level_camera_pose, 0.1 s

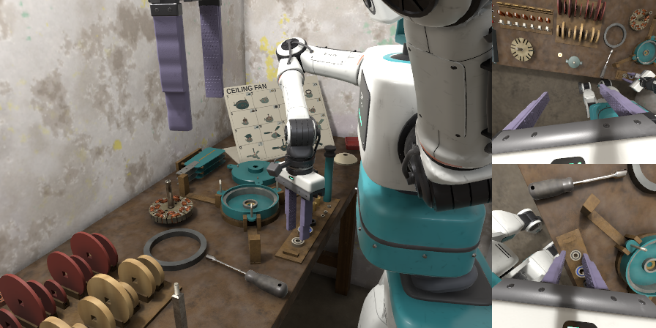R 112 570 853, 0 100 0, -54 0 84, 42. L -62 134 487, 0 100 0, 20 0 98, 128. Base. Camera 626, -1 41 91, 100 3 0
R528643463500600500446500584042 L484533372500600500520500598128 B500500500

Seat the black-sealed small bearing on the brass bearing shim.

R528643464500600500446500584042 L485533372
